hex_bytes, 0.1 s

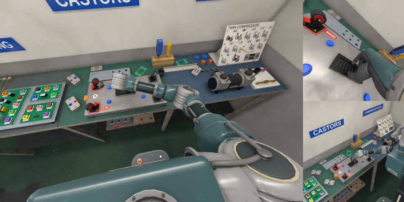R -185 573 416, -1 100 0, -17 0 99, 16, tips 15 25 125, 15 68 125, 6 44 74, -10 40 66, -21 39 60. Base. Head -10 60. Camera 658, 0 87 49, 100 0 0

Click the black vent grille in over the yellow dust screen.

8027EF835800800800D5A800800800800800800800800800800800800800800800800800800800800
